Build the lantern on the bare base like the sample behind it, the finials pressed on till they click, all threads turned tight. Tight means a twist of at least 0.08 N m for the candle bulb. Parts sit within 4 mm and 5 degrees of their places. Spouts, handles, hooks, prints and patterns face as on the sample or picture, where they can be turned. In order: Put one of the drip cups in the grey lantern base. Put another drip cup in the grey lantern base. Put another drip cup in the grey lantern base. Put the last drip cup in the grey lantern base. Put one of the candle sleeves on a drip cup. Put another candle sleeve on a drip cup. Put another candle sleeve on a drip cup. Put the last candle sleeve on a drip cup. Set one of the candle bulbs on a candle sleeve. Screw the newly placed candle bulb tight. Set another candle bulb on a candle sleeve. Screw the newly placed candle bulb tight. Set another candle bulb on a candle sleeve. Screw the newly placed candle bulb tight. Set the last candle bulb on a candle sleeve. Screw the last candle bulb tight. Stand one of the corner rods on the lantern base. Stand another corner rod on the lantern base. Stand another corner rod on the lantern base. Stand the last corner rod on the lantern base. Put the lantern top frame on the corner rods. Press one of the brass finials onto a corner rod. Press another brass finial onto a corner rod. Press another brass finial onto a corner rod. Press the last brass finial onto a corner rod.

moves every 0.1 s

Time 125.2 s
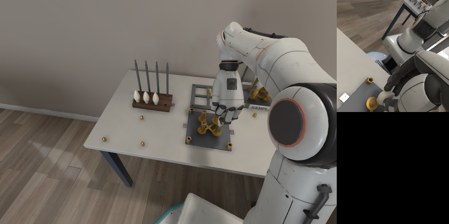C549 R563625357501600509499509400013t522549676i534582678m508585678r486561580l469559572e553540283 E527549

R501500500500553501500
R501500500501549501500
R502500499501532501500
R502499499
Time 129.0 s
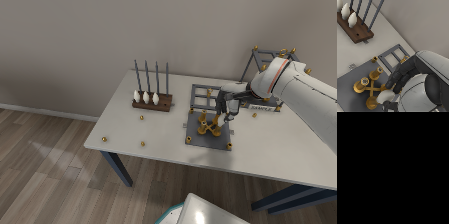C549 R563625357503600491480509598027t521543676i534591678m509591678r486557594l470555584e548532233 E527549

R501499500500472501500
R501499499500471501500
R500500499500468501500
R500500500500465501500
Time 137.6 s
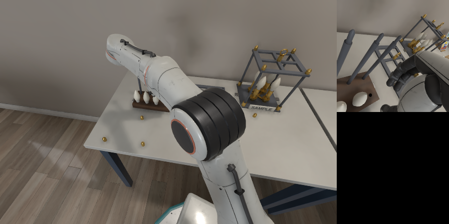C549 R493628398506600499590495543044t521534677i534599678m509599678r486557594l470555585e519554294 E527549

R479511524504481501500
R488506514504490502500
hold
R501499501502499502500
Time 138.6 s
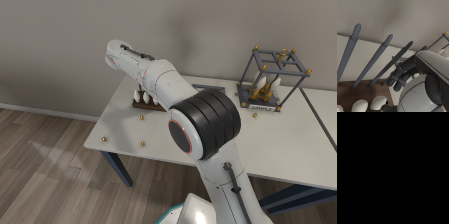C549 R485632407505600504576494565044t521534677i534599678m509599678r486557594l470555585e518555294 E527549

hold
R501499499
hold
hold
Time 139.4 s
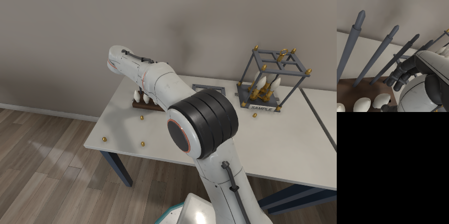C549 R486637407505600504577494564044t521534677i534599678m509599678r486557594l470555585e517556295 E527549

R501522499
R501517499
R500508499
R500502499
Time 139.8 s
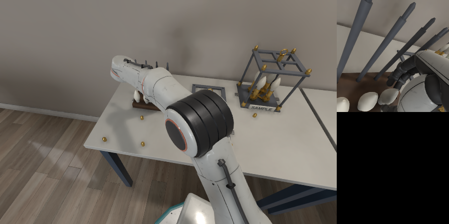C549 R486646407505600504577494564044t521534677i534599678m509599678r486557594l470555585e517557296 E527549

hold
R501499499
Rt500503500i500497500m500497500
R501500499t500505500i500495500m500495500
Ri500495500
Rt500504500i500494500m500495500
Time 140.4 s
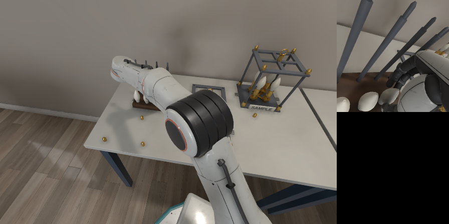C549 R486646407505600504577494564037t522537677i534596678m509596678r486557594l470555585e517557296 E527549

Rt500504500i500494500m500495500
Ri500494500m500495500
Rt500504500i500494500m500495500
Rt500499500i499499500m500495500
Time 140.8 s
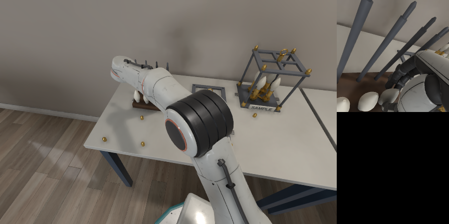C549 R486646407505600504577494564027t522541677i534589679m509589678r486557594l470555585e517557296 E527549

Rm500495500
Rt500505499i499496499m500499499
Rt501512497i499493498m500498498r500501497l500501497
Rm500499499r500500496l501501496
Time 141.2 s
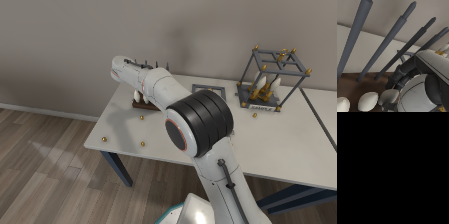C549 R486646407505600504577494564025t521541677i534588678m509587678r486557593l470556584e517557296 E527549

Rt501511498m500497499r500500496
R501498499t501512497i499493498m499496498r500500496l501501496
R501492499r500500496
R501483498500499500500r500501496l500501497
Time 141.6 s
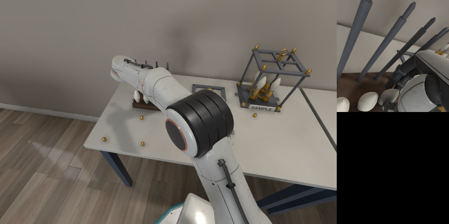C549 R486646407505600503577494564024t521542676i534588678m509587677r486557588l470557579e517557296 E527549

R506471496500495500500i499492498m500496499r500501496l500501497
R513462493500490500500t501512497r500501496l500501497
R523459488500483500500t501513497r500501496l500501497
R529458484500478500500t502515496i498491497m500495498r500501497l500501497
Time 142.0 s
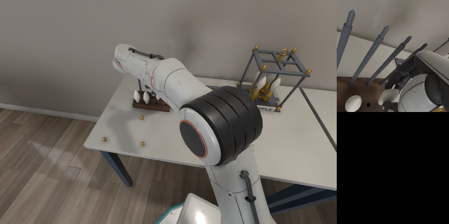C549 R491631404504600504566494575024t521542676i534588678m509587678r486558583l469558575e525547287 E527549

R531461481500475501500m500494498r499501497
R532465478500473501500r499502498
R533469477500472500500m500495498l500500499
R531473476500473500500
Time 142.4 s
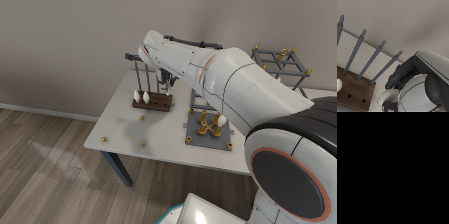C549 R504616396502600505531494595024t521542676i533588678m509587677r486560580l469559573e541535267 E527549

R529479476499475500500r500502499
R527484477499477500500
R525488479500478501500
R524492479500479501500
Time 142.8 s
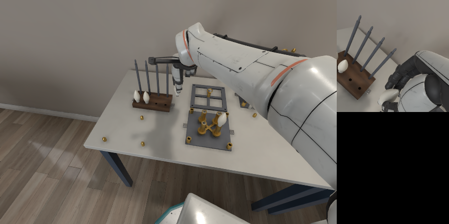C549 R516609386501600506495494600024t521542676i533588678m509587677r486561579l469559572e549532251 E527549

R524495480499481500500
R524498480499482500500
R523501480499482501500
R523504479499481501500
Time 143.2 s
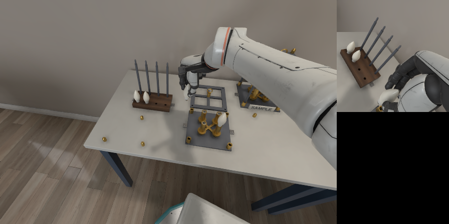C549 R526608378499600506467494594024t521542676i533588678m509587677r486561579l469559572e551531243 E527549

R524508478499481500500
R525512478499481500500
R527517476499480500500
R529524474498478500500
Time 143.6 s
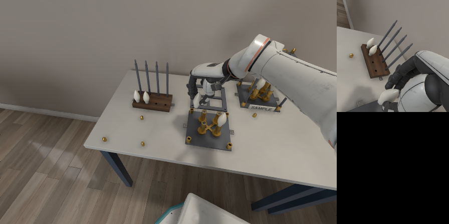C549 R536613368498600506441494581024t521542676i533588678m509587677r486561579l469559572e550531240 E527549

R527528475498480501500
R520527481498485501500
R513521488498491500500
R506510495
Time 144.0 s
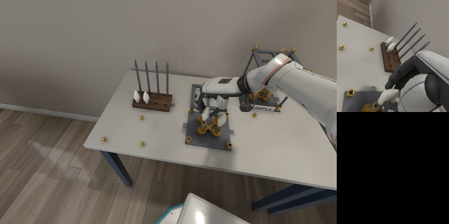C549 R545624360496600505425494565024t521542676i533588678m509587677r486561579l469559572e551531244 E527549

R501503498
hold
hold
hold
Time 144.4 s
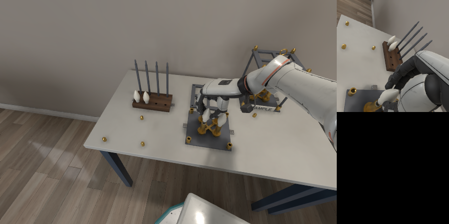C549 R545625360496600504424495565024t521542676i533588678m509587677r486561579l469559572e551531245 E527549

R500499499500499500500
R500500499
hold
hold
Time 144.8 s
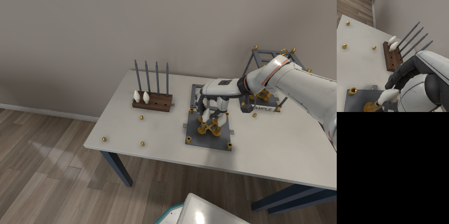C549 R545625360496600504424495564024t521542676i533588678m509587677r486561579l469559572e551531245 E527549

hold
R501502500500500499500
R501504501
R501505500
R501505500
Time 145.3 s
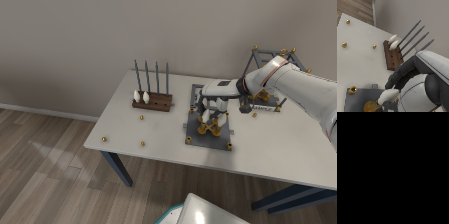C549 R545627360497600503424496564024t521542676i533588678m509587677r486561579l469559572e551531246 E527549

R500505499
R500505499
hold
Ri499489497
hold
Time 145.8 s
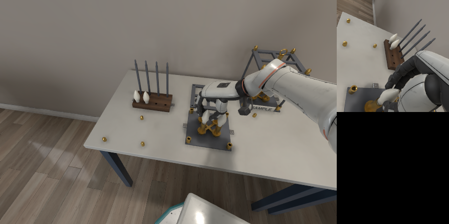C549 R545629360497600503424496564024t521543676i534588678m509587677r486561579l469559572e551531246 E527549

hold
R500501498500514500500
R500501498500528500500
R500501498501530500500
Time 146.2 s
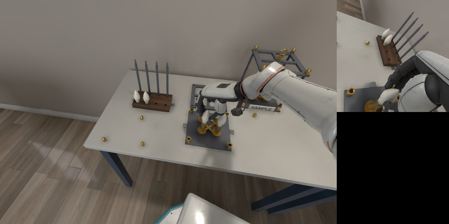C549 R545629360498600503433496574023t520543676i534588678m509587677r486561579l469559572e550531240 E527549

R500501498501528499500
R500501498500525499500t504514497
R500501498500522499500
R500502498501520500500
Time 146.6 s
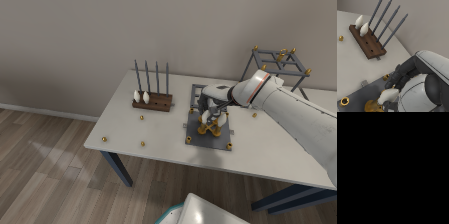C549 R545628360500600504472496596023t521543676i535588678m509587677r486561579l469559572e549533230 E527549

R500502498501518500500
R500502498500517499500
R499502499500516499500
R499502499500517499500
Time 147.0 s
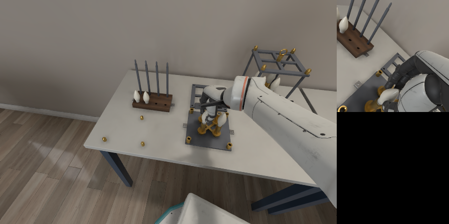C549 R545628360501600505497495600023t521543676i535588678m509587677r486561579l469559572e551533226 E527549

R499502499500518500500
R500502499500518500500
R500502499500520499500
R499502499500523499500
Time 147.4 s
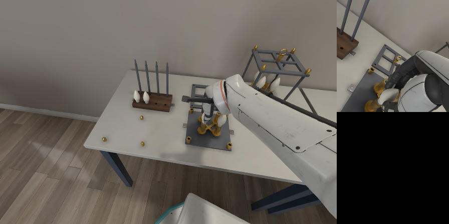C549 R545628360502600504525495597023t521543676i535588678m509587678r486561579l469559572e553533227 E527549

R499502499500526499500
R500502500499531500500t505514496i497488496
R500501500499537500500
R499501500499540499500
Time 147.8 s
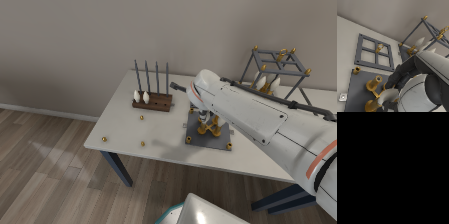C549 R545628360503600503566496575023t522543676i534588678m509587677r486561579l469559572e553532236 E527549

R499501501499540499500
R499501501499541499500
R500501501499543499500
R500501501499545500500
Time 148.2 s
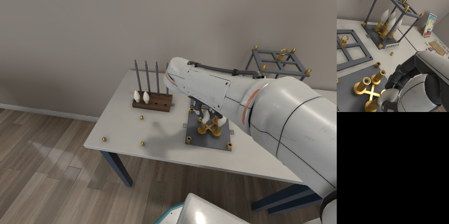C549 R545628360505600501597495523024t522542676i534588678m509586677r486561579l469559572e546532256 E527549

R500501501499547500500
R501501501499548500500
R501501501499550500500
R501501501499552500500
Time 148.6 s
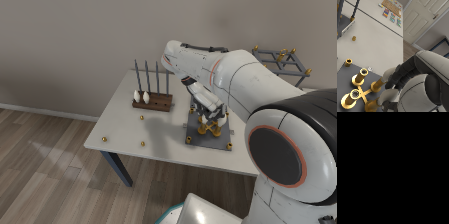C549 R545628360504600498592496461024t522543676i534588678m509586677r486561579l469559572e541539278 E527549

R502501501499553500500
R502502501499554501500
R502502500500555501500t502515497m500496499
R502501500500553501500
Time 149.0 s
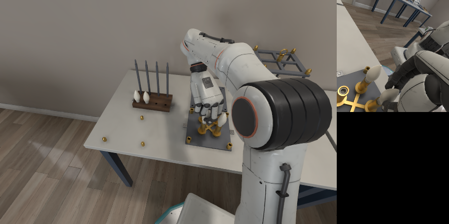C549 R545629360501600496526496404023t522543676i534588678m509587677r486561579l469559572e544546293 E527549

R502501500500550501500
R502502499500546501500
R502501499500543502500
R502501499500527502500
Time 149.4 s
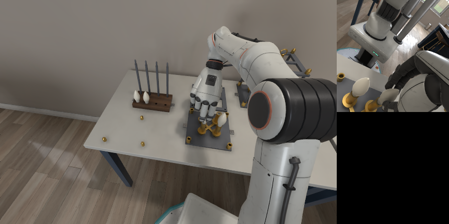C549 R545629361499600496458496409023t522543677i534588678m509587678r486561579l469559572e553547294 E527549

R502501499500510501500
hold
hold
R501499498t502508498i499493498m500497499
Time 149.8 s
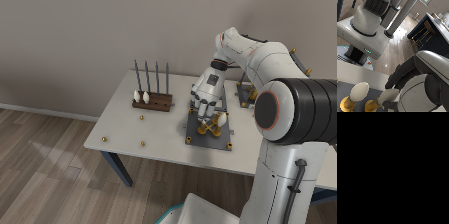C549 R545629361498600496450496414023t522543677i534588678m509587678r486561579l469559572e554546293 E527549

R501496498t500501500i500499500m500499500
R501493499t500499500i500501500m500501500
R501490499501497500500t500499500i500502500m500502500
R501492498502480500500t500498500i500502500m500503500
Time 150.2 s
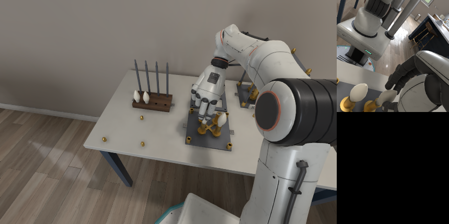C549 R545626360498600497455497411027t521541677i534590679m509589678r486561579l469559572e553546292 E527549

R499495498504462499500t500499500i500502500
R498497498505451498500i500502500m500502500r500499502l500499502
R499497498505445498500r500497509l501497508
R500497497505443500500m500501500r500498506l501498505
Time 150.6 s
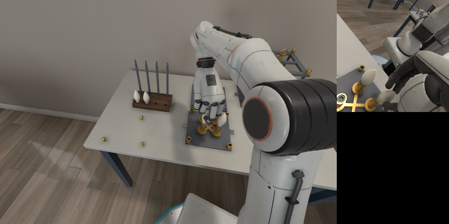C549 R545625361498600504528504404030t521541677i534592679m509591678r486559585l469557577e546544289 E527549

R501496497505442501500t500501500r500496506l501498508
R501496498504441501500r500497505l501499506
R501497499502441500500
R500498499501443499500r500500503
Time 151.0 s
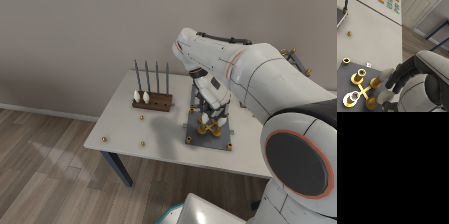C549 R545624361491600503591509461029t521541677i534592679m509591678r486556591l470555584e544536272 E527549

R500499499501443499500r500501502
R500499499501444499500r500501502
R500499499501446500500r500501502
R500499499501447500500
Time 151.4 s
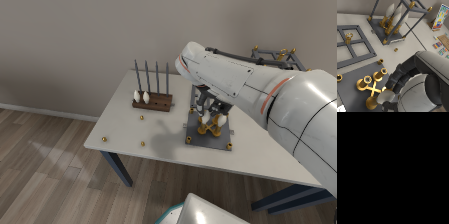C549 R545624360492600495590509542029t521541677i534592679m509591678r486557593l470556584e549532251 E527549

R500499499501449500500l500500501
R500499499502455500500
R501498499502461501500
R501498499502465501500
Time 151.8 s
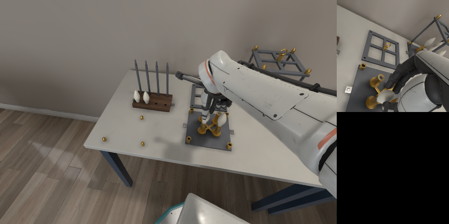C549 R545624360497600491546510588029t521541677i534592679m509591678r486557594l469556585e552532236 E527549

R501499499501469501500
R500499499501472501500
R501499500502473501500
R501499500502474501500
